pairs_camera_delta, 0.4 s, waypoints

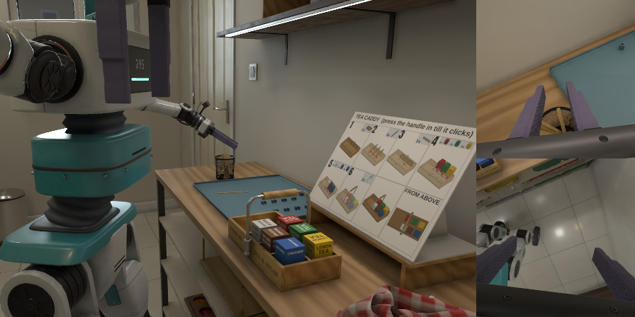R -115 -83 448, -1 98 21, -11 21 -97, 128. L -16 -58 1598, 84 54 12, 0 22 -98, 36. Base. Camera 432, 1 -98 -21

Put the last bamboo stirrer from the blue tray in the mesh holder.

R: position x=+1 y=+0 z=+0 | L: position x=+80 y=+6 z=-31 rotation rx=-0.8 ry=-6.3 rz=+16.0
